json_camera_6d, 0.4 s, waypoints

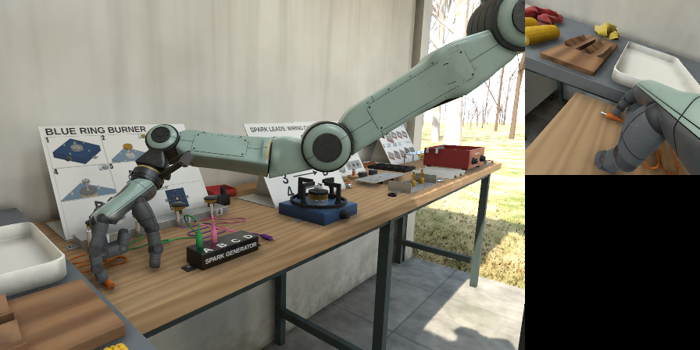R -241 165 618, 21 97 -10, -75 10 -66, 48, tips 19 11 148, 20 105 149, 8 52 89, -13 48 79. Camera 1152, 0 -99 -17
{"arm": {"position": [-0.241, 0.165, 0.618], "rotation": [0.631, -0.216, -0.745, -0.746, 0.095, -0.659], "gripper": 0.048, "thumb": [0.019, 0.011, 0.148], "index": [0.020, 0.105, 0.149], "middle": [0.008, 0.052, 0.089], "ring": [-0.013, 0.048, 0.079]}}

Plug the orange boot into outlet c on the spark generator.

{"arm": {"position": [-0.240, 0.172, 0.618], "rotation": [0.627, -0.216, -0.749, -0.746, 0.112, -0.656], "gripper": 0.044, "thumb": [0.019, 0.011, 0.148], "index": [0.019, 0.095, 0.150], "middle": [0.008, 0.052, 0.089], "ring": [-0.013, 0.049, 0.079]}}
